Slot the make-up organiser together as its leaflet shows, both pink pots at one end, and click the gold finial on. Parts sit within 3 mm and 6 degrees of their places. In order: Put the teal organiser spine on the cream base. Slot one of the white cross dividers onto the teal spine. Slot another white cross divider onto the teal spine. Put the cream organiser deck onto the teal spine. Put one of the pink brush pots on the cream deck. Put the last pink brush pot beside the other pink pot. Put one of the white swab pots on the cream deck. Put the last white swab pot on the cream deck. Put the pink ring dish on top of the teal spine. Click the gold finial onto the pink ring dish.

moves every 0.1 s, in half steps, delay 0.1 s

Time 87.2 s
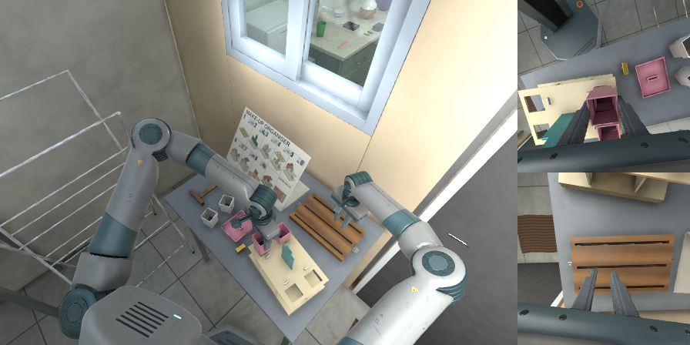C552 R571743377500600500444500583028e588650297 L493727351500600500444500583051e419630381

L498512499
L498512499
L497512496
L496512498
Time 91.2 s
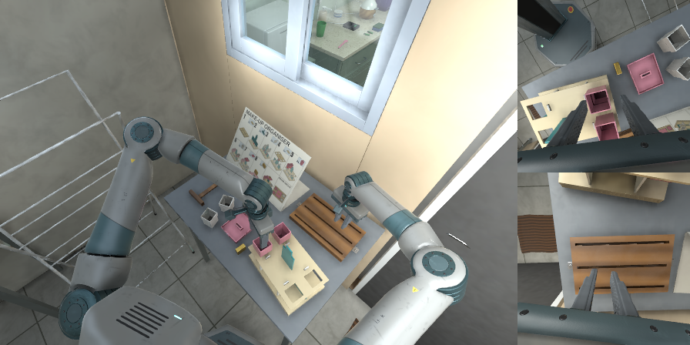C552 R571743377500600500444500583028e588650297 L489721355500600500458500591068e414630382

L383508582500558500500e364538521
L380530583500556500500e367550516
L383544582500554500500e370556509
L386554579502554501500e380560502
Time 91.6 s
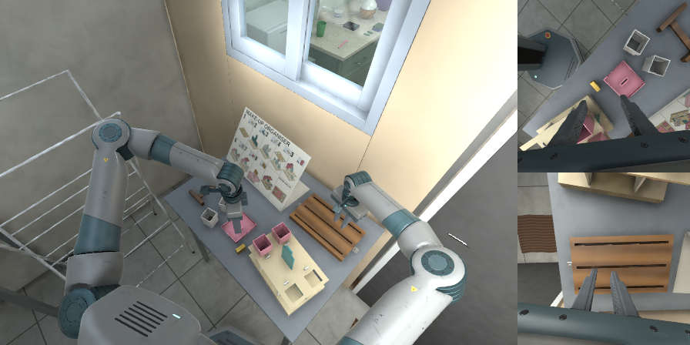C552 R570743377500600500444500583028e588650297 L469723370501600500492501600068e390634386

L389560578502554501500e386560496
L392564576502552501500
L398564574502552501500
L411562561502548501500
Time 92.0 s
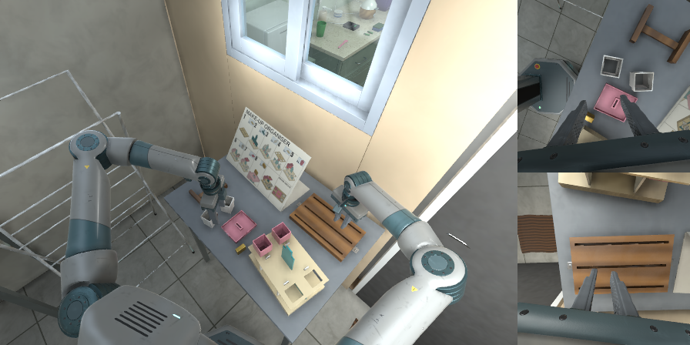C552 R570743377500600500444500583028e589650296 L449734384501600499524500597068e368645385

L431558548502544501500
L455546531502534501500
L476536517502524501500
L488520505
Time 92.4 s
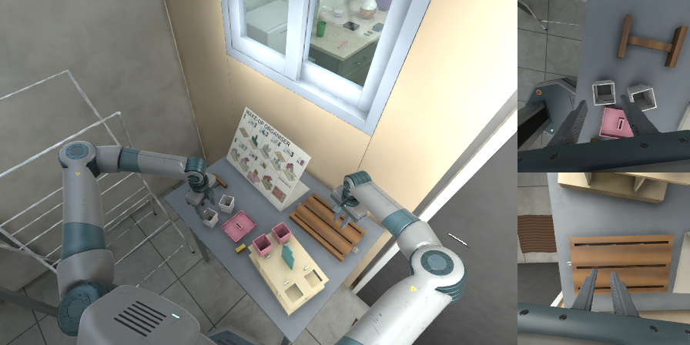C552 R570743377500600500444500583028e589650297 L438744393501600499548500588068e356653383

hold
hold
L501498498
hold
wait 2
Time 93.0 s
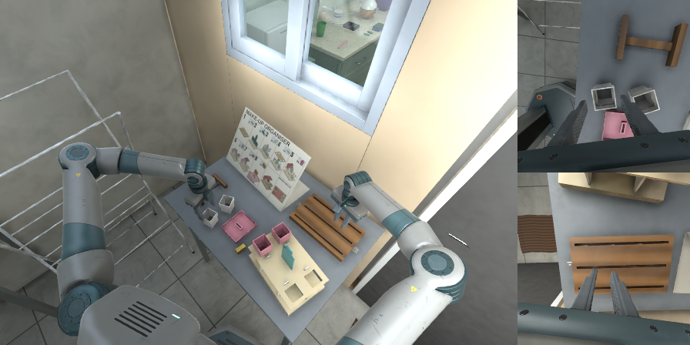C552 R570743377500600500444500583028e588650297 L437746393500600500551500586068e355655383

hold
L502498496
hold
L502498496500502500500
L501498498e510496503
hold
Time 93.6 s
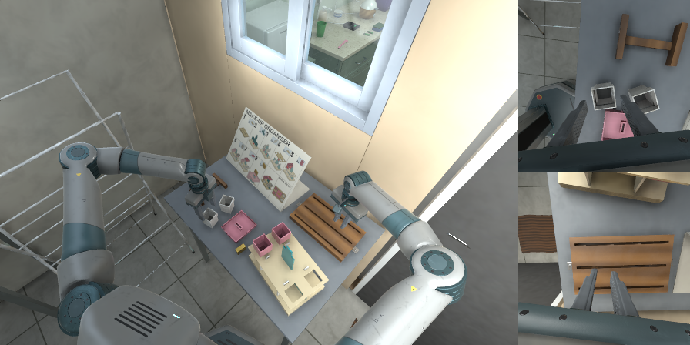C552 R570743377500600500444500583028e588650297 L437746393500600500551500586068e356655383

hold
L498512499
L498526499
L498544499
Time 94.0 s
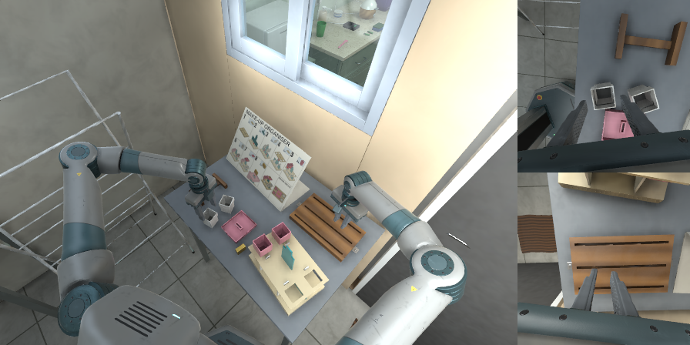C552 R570743377500600500444500583028e588650297 L437747393500600500551500586068e356655383

L498548499
L499542497
L499528497
L500514496
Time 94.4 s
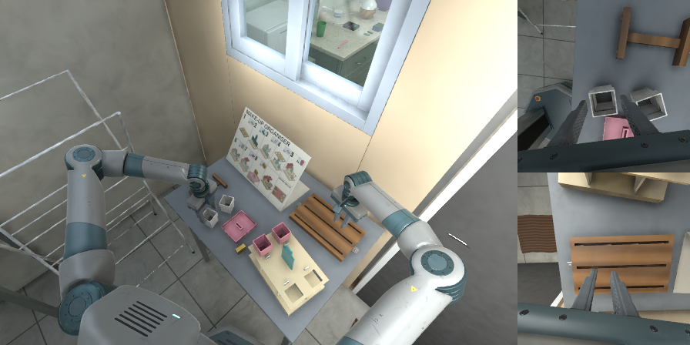C552 R570743377500600500444500583028e588650297 L437755394500600500551500586068e357659384

hold
hold
L501498498500500500460
L500498500500500500460
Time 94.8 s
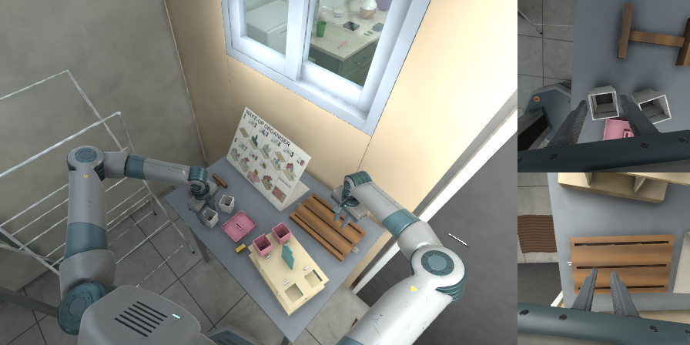C552 R570743377500600500444500583028e588650297 L437757393500600500551500586068e357660384

L500498500500500500460
L499498497502500501490
L499498497502500501490
L499498497500500500490
